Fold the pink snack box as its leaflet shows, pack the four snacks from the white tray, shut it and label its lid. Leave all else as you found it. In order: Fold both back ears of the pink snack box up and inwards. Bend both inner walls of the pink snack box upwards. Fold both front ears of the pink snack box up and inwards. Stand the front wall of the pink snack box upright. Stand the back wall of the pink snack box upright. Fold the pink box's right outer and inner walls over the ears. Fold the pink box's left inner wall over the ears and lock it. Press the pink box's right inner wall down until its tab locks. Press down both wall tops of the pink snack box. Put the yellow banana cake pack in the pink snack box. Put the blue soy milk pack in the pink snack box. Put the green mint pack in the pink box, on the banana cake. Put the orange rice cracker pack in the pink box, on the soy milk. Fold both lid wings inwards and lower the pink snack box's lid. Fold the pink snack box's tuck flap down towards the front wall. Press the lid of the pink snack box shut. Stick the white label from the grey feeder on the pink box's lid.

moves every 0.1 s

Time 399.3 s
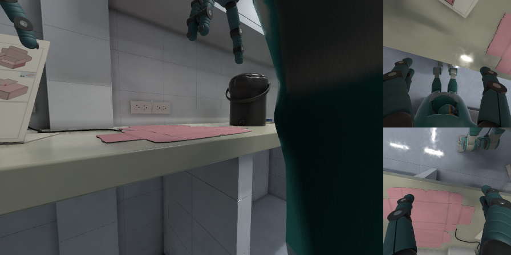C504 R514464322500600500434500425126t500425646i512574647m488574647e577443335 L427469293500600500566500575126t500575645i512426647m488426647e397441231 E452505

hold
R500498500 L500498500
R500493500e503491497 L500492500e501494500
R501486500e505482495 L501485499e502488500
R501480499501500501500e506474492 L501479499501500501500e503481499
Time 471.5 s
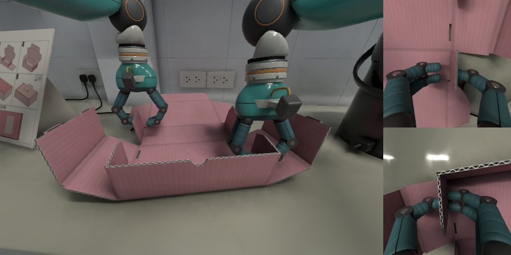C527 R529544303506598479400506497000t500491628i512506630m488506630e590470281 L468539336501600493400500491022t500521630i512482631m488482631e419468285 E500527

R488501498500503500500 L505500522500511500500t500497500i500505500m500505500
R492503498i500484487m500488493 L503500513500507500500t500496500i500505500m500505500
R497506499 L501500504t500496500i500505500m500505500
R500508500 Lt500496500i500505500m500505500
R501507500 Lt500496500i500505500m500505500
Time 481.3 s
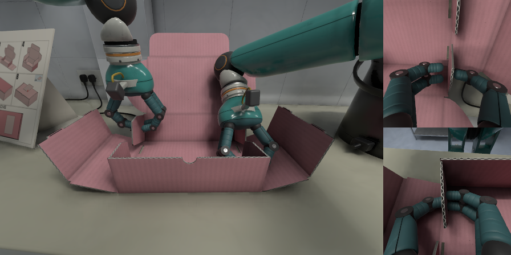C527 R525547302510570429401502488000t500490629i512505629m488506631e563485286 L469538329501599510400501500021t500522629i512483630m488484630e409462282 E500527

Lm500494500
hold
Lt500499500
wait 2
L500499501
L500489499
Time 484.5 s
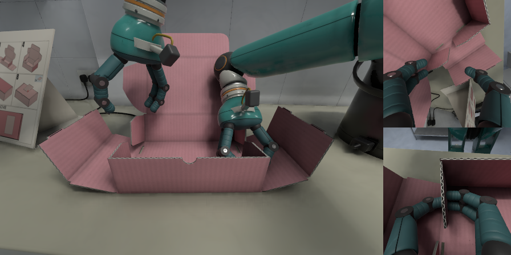C527 R525547302510570429401502488000t500491629i512505629m488506631e563485285 L469521322469595505436483425071t500543642i512455645m488455645e425449285 E500527

L500499494502472509500t500504502i500499501m500499501
L500500494502471509500t500511501i500491500m500491500
L500500494503471509500t500512500i500488500m500488500
L500502494503472509500t500520500i500481500m500481500
L500508495502479509500t500521500i500480500m500480500
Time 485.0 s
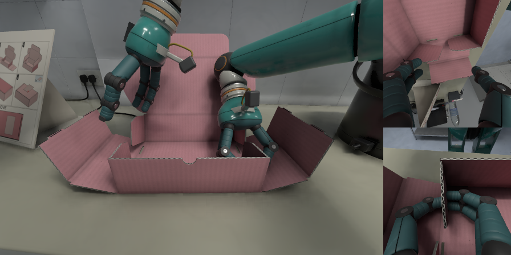C527 R525547302510570429401502488000t500491629i512505629m488506631e562485285 L469521317455588486493481402103t500561646i512440647m488440647e434452286 E500527

L501516497499491510500t500514500
Rt500518485i500485489m500490495 L502520499498499508500t500508499e520512503
L501517500499501504500t500502500i500498500m500498500
L501512499500501501500
R500504500 L501510498t500499500
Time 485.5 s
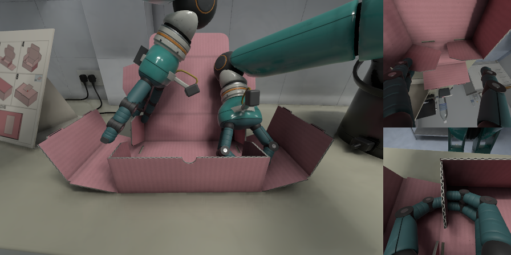C527 R525547302510570429401502488000t500491629i512505629m488506631e563485286 L469528316447583482503480402126t500576646i512426647m488426646e441457287 E500527

R500504500503500500500 L502508497
R500503500510500500500e519488500 L502506496
R500503501515501500500 L501504495499499500500
R500503501517501500500 L500503495i500503501m500503501
R500503501519500500500 L500504495498499500500
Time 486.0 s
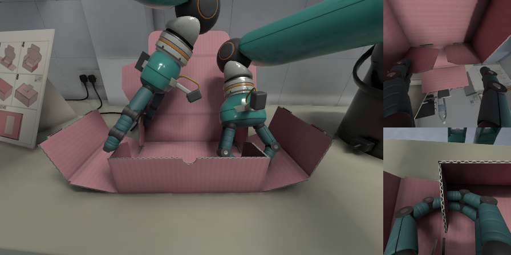C527 R525547302510583445401504489000t500491628i512506628m488506632e573479285 L470530314446583483504482402126t500575646i512423645m488423646e441457287 E500527

R500503501520500500500t500517486i500485490m500488493 L501504494499498500500i500505502m500504502
R500503501521500501500 L502505493499498500500m500504502
R500503501522500501500 L502505493499498500500i500506503m500505502
R499503501517501500500i500485492m500487491e514488496 L502507491500497500500i500507503
R499504502508501500500 L502509490502496501500i500508503
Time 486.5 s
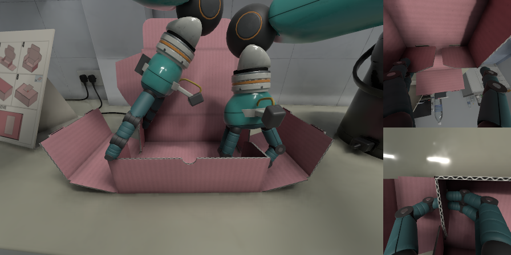C527 R525548302509597477401507491000t500491628i512506627m488507633e585472283 L471532311447583483508485401126t500575645i512423645m488426647e441457287 E500527

L502512490505496501500i500509503
L502515493509496500500
R500504502i500486493m500486489 L500517496513496500500i500510504
L497517497517498500500i500510504
L496514498514499500500m500501500
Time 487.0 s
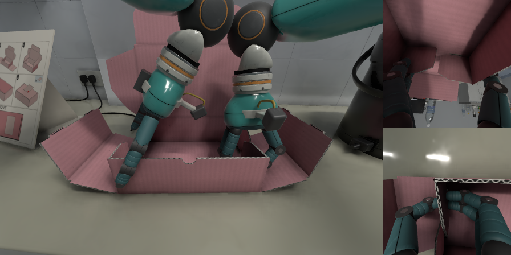C527 R525548302508597478401507491000t500491628i512506627m488507633e585471283 L472537308447585501514509401126t500578644i512424646m488426646e439456287 E500527

L497510500506499500500i500511504
Ri500487494 Lt500495503
Lt500493503i500512504
Lt500492504m500505502
R499502502 Lt500491505i500513505
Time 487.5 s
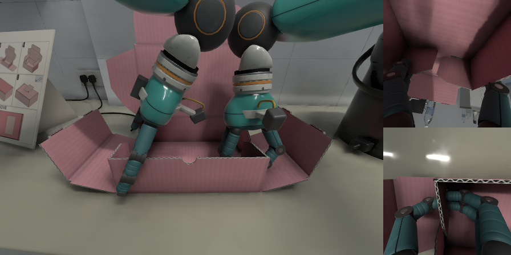C527 R525548303508597478401507491000t500491628i512506627m488507633e585472283 L472538308448585505513514402126t500579643i512423645m488424646e438456287 E500527

R499499502i500487495m500485488 Lt500491504i500514505m500505503
R498497502t500509494i500493498m500492495 Lt500490505m500506503
Rt500500499i500499500m500499500 Lt500489505i500515505
R499498501t500498500i500501500m500502500 Lt500489504i500515505m500507503
Rt500497499i500503499m500503499 Lt500488505i500515505m500507503
